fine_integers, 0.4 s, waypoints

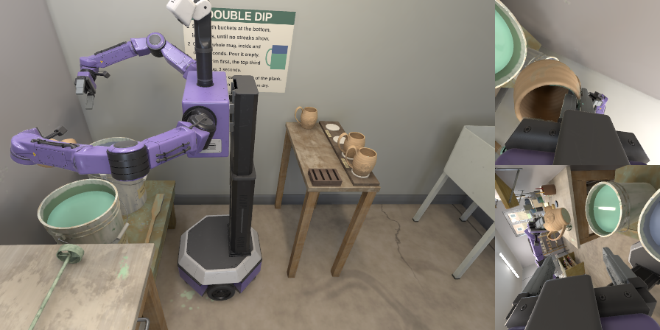R 594 -149 1093, -7 88 -47, 4 -46 -88, 94. L 625 185 1085, 38 -84 -38, 30 -28 91, 11. Base. Camera 13 1076 1629, -11 -79 -60, -99 10 5
59391,-14921,109262,-20548,-811,482,9372,62533,18485,108516,18844,5597,1712,1068,0,0,0

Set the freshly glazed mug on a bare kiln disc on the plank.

59350,-14940,109268,-20541,-828,476,9400,56830,33092,109411,22743,8678,1818,0,1,0,-2
